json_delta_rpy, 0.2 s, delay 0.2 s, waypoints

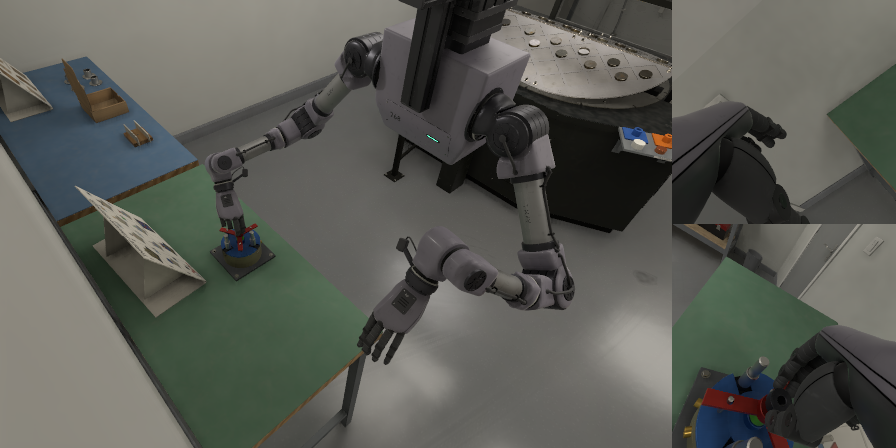R 401 -397 145, 0 3 -100, 32 95 3, 21, tips 15 28 124, 22 64 125, 5 65 125, -11 40 62, -27 38 56. L 441 270 410, 0 0 -100, -100 0 0, 96, tips 15 12 123, 26 -105 124, 5 -106 125, -16 -106 122, -40 -102 103. Base. Camera 845 501 1193, -49 -48 -72, -74 67 5

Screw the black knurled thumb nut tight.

{"right": {"position": {"x": 1.0, "y": 1.1, "z": -0.1}, "rotation": {"roll": -0.2, "pitch": 0.1, "yaw": -50.1}, "grip": 0.07, "thumb": {"thumb_x": 0.9, "thumb_y": 14.3, "thumb_z": -4.1}, "index": {"index_x": 0.0, "index_y": -6.0, "index_z": -1.0}, "middle": {"middle_x": 0.0, "middle_y": -6.9, "middle_z": -2.9}, "ring": {"ring_x": 0.0, "ring_y": 1.0, "ring_z": -5.0}, "little": {"little_x": 0.0, "little_y": 1.0, "little_z": -3.1}}, "left": {"position": {"x": 0.1, "y": -0.7, "z": -0.4}}, "base": {"forward": 0.1, "left": -0.4, "turn_left": 0.0}}
